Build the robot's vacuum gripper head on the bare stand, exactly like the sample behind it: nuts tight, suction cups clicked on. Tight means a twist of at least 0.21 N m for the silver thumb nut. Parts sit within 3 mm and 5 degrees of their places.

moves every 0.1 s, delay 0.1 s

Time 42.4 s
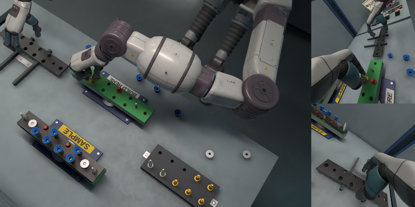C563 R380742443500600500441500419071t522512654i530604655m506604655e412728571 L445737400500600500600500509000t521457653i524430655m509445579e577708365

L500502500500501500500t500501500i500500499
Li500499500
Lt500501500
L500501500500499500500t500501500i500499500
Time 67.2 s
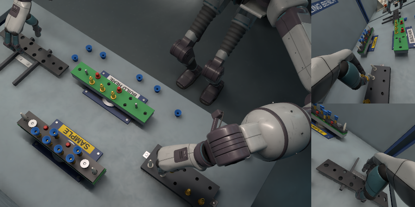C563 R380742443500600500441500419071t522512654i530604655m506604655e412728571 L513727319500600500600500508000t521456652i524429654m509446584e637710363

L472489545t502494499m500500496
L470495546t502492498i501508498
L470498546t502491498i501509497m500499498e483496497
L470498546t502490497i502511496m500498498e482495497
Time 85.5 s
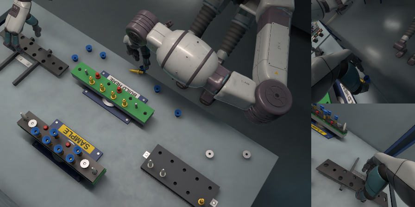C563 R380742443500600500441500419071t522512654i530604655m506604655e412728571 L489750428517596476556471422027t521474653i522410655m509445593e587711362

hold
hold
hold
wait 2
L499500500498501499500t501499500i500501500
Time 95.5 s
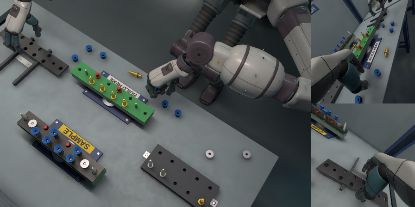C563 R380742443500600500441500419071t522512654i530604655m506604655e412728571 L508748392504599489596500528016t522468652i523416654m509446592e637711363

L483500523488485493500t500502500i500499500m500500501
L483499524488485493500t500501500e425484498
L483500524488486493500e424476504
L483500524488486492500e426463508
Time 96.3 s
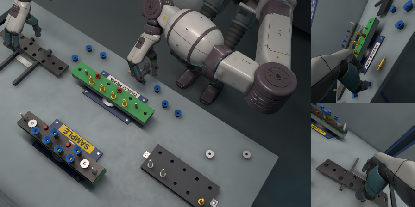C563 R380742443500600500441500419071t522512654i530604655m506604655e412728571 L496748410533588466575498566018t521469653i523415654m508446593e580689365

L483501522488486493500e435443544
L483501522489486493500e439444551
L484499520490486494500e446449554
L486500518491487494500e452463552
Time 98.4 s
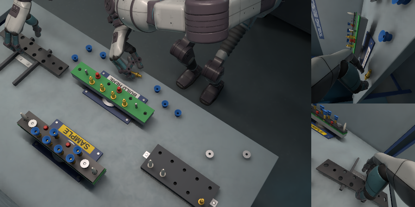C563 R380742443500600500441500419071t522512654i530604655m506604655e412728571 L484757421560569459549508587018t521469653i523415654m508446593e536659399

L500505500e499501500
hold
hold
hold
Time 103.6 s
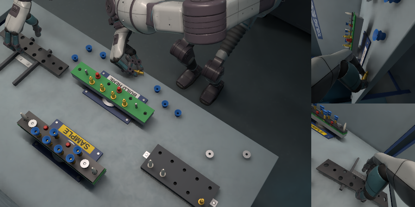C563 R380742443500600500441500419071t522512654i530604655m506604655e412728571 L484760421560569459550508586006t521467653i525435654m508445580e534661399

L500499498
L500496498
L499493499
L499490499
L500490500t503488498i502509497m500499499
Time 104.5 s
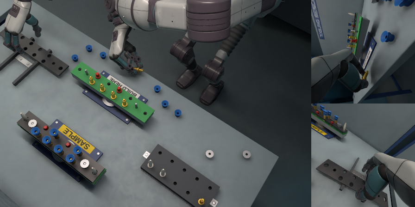C563 R380742443500600500441500419071t522512654i530604655m506604655e412728571 L484753421560569459550508586007t521466653i525433655m508444579e537658399

L500487500e505490502
L500494500
hold
hold
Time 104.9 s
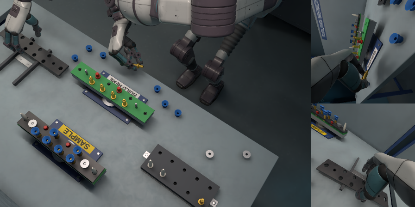C563 R380742443500600500441500419071t522512654i530604655m506604655e412728571 L484748421559569459550508586007t521466653i525433655m508444579e539654399

hold
L501493498501500500500
L503486494502501502500
L508483485504502506500i501508498
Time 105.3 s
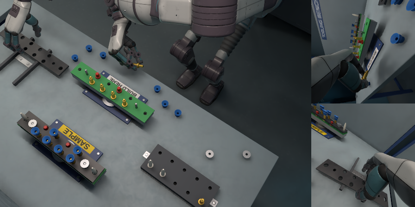C563 R380742443500600500441500419071t522512654i530604655m506604655e412728571 L484746420559570460550507586007t521466653i525433655m508444579e539653399

L514486475506503511500i501507498
L518489467509504514500e561493464
L520491462510504516500i501508497e571499461
L521492461510504516500e577505462
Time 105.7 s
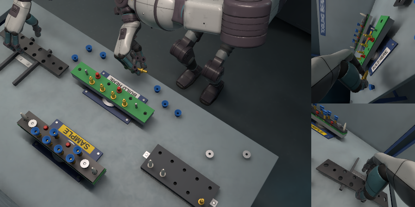C563 R380742443500600500441500419071t522512654i530604655m506604655e412728571 L489741410545582465553507585007t521466653i525433655m508444578e557650388

L522494461510504516500t501490498i501509497e582512464
L521494461510504517500t501488498i502510497e585517468
L521494460510504517500t501487497i502512496e586522474
L522495460510505517500t502485497i502514495e588527480
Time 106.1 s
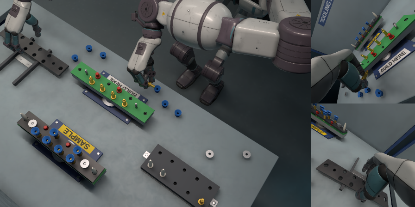C563 R380742443500600500441500419071t522512654i530604655m506604655e412728571 L496738394522594475556508583006t521465653i525433655m508444578e590654374

L522497460510505517500t502484496i502515494e587533486
L521498460510504517500t503484496e584542490
L521501460511504517500e581554494
L521502460511505517500e578554501
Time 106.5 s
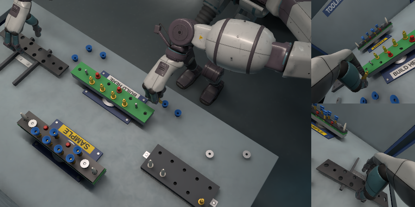C563 R380742443500600500441500419071t522512654i530604655m506604655e412728571 L504737378498599489558510580006t520465653i525434655m508444578e625667367

L521503459510505517500e572545509
L521503460510504517500e564535515
L521505460511504517500e557531518
L520505460511505517500
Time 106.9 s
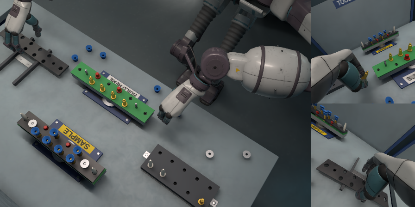C563 R380742443500600500441500419071t522512654i530604655m506604655e412728571 L511738362474597504561513579006t521465653i525434655m508444578e655686370

L520505460510505517500
L520505460510504517500
L520505460511504518500
L518505462510504517500
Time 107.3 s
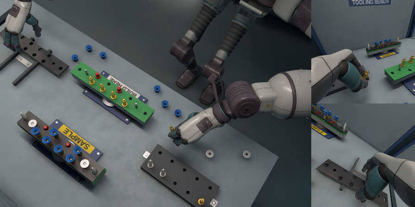C563 R380742443500600500441500419071t522512654i530604655m506604655e412728571 L519739347454586520562516577006t521465653i525434655m508444578e673696378

L517505464509504516500
L515505467509504514500e509519506
L514505469509503513500e505521503
L513505471508503513500
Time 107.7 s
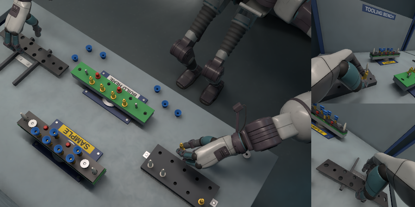C563 R380742443500600500441500419071t522512654i530604655m506604655e412728571 L525739333438571533563519575006t521465653i525434655m508444578e679703382

L513509472507503513500
L512513476506503512500
L508517484505502508500
L503516493
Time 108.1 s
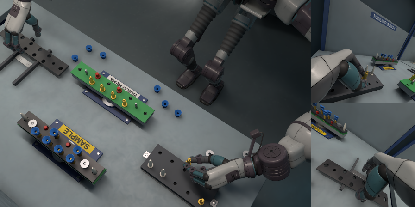C563 R380742443500600500441500419071t522512654i530604655m506604655e412728571 L530743322429557541562523575006t521465653i525434655m508444578e679711382

L499510499
L499504500500500501500t503489498i502509497
Lt503493498i501505498
Li501506498
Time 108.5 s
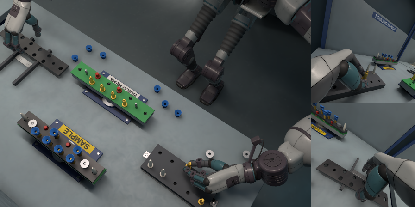C563 R380742443500600500441500419071t522512654i530604655m506604655e412728571 L530747321428555542562523575006t521465653i525434655m508444578e679714381

hold
Lt502493499
hold
hold
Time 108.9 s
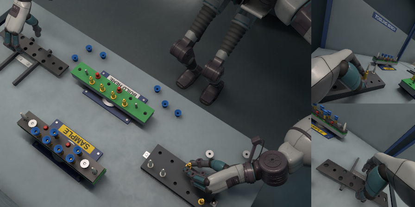C563 R380742443500600500441500419071t522512654i530604655m506604655e412728571 L530747321428554542562523575007t522466653i525433655m508444578e679714381

L499500500500500499500
L499501500501500497500
L498501500501500497500
L498501499500500497500
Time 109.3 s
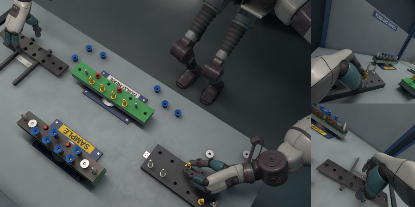C563 R380742443500600500441500419071t522512654i530604655m506604655e412728571 L530747321429556543562521575007t522466653i525433655m508444578e678714381

L498502499500500496500
L498501499501500496500
L498501500501500497500
L498501500500500497500
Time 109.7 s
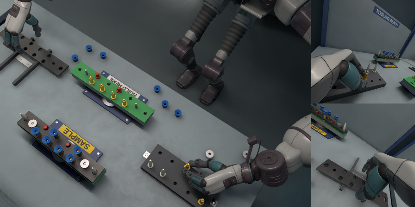C563 R380742443500600500441500419071t522512654i530604655m506604655e412728571 L529748321432559544563517576007t522466653i525433655m508444578e677712380

L497502500
L496504500
L496505499
L496504499
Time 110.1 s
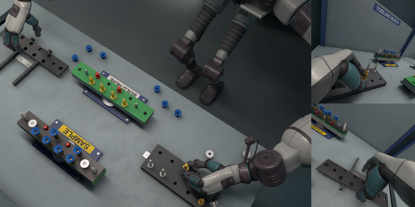C563 R380742443500600500441500419071t522512654i530604655m506604655e412728571 L528749321433560544564516575007t522466653i525433655m508444578e676712379

L498504500
L500504500
L501504500
L501503500
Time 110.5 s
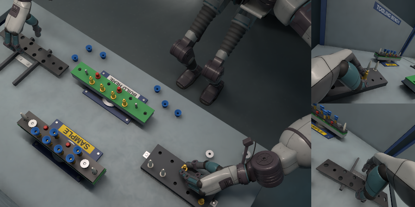C563 R380742443500600500441500419071t522512654i530604655m506604655e412728571 L527751320433560544564516576007t522466653i525433655m508444578e675713379

L501502500
Lt500493498
hold
hold
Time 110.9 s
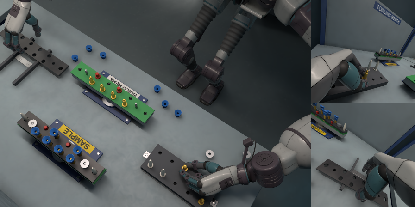C563 R380742443500600500441500419071t522512654i530604655m506604655e412728571 L528751320433560543564516576007t522466653i525433655m508444578e675713379

L500501500
hold
Lt500492498i501508497
Lt500491498i501510496
Lt500488498i502512496
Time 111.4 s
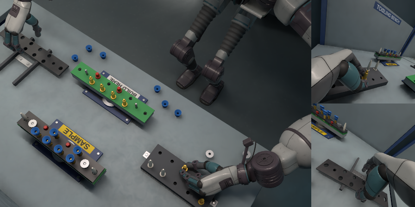C563 R380742443500600500441500419071t522512654i530604655m506604655e412728571 L528751320433560544564516576007t522465653i525433655m508444578e675713379

L500502500t500487497i502513495
L500503500t501489498i502510497
Lt500497499i501504499
L499504500t500501500i500499500
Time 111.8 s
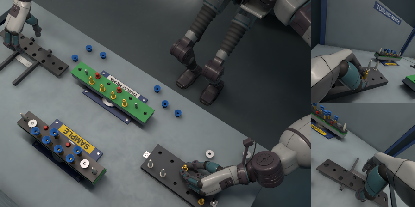C563 R380742443500600500441500419071t522512654i530604655m506604655e412728571 L528751320433560544564516576006t522465653i525433655m508444578e675713379

hold
Lt499502500i500500499
Lt498503500i500500499
Lt497505500i499498499
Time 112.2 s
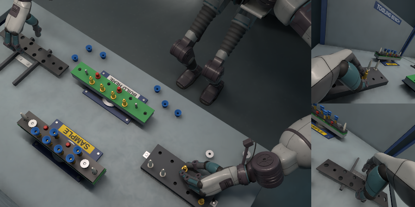C563 R380742443500600500441500419071t522512654i530604655m506604655e412728571 L528752320433560544564516576008t524465653i525431655m508444578e675713379

Lt497509500i499491500m500502503
Lt496514500i497482499m500500505
L500502501t496515500i498485500m500501510
Lt495514500i499491500
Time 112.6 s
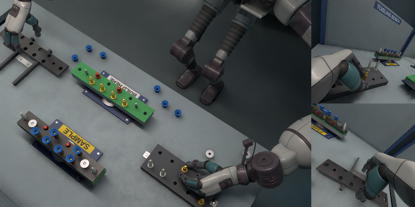C563 R380742443500600500441500419071t522512654i530604655m506604655e412728571 L527752320433560544564516576015t524469652i524423654m508445581e675713379

L500500500500500501500t499503501i500498501m500499505
Lt500496501m500500503
L500500500t501493500i500501500m500500503
Lt501493500m500500503
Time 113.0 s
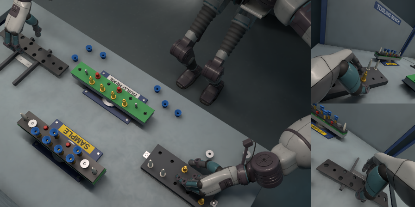C563 R380742443500600500441500419071t522512654i530604655m506604655e412728571 L528752321433560544563516576030t520480653i523414655m509445589e675714379

Lt501494500
Lt501494500m500500502
hold
Lt500496499
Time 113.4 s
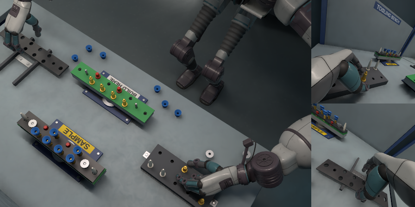C563 R380742443500600500441500419071t522512654i530604655m506604655e412728571 L528752321433560544564516576024t522474654i523414654m509445592e675714379

L499495500
L500487500t499497499e501492500
L500473500499500500500t499500500
L500462500498501499500
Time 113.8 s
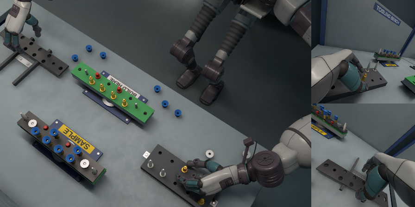C563 R380742443500600500441500419071t522512654i530604655m506604655e412728571 L528749320433560544563516576020t522470653i523414654m509446593e675712379

L499465501495504496500t500497500i500503500
L498476501491508493500t500496500i500504500
L497487501489510491500
L498494500488511490500t500497500i500503500
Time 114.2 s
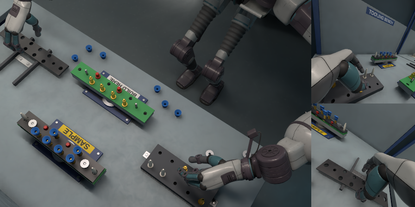C563 R380742444500600500441500419071t522512654i530604655m506604655e412728571 L527737321440568542570519569016t522468653i523417655m509446593e674708378

L498497501487511490500t500499500i500501500
L498497502487511490500t500495499i501505499m500500498e486489492
L498497502487511490500t500499500i500501500m500500501
L497497502487511490500t500499500i500502500m500500501
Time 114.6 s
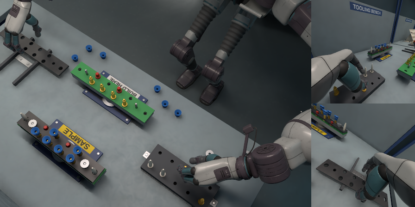C563 R380742443500600500441500419071t522512654i530604655m506604655e412728571 L527736321457583537583519553011t522465652i523421654m509446592e669705375

L497499502487511489500t500495499i500506499m500500498
L497499502487511489500t500500501i500499501m499500500
L498499503487511490500m500500501
L498499503487511490500i499495501m500500502
